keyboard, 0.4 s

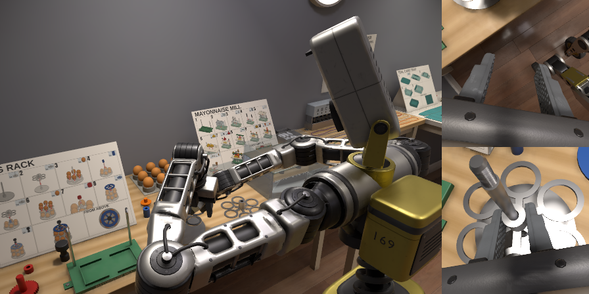R -131 655 941, -66 69 30, 40 0 91, 24. L -56 524 750, 7 94 34, 98 0 -22, 48. Base. Camera 1617, 0 41 91, 100 0 0

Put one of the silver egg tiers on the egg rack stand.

R> f34 x23
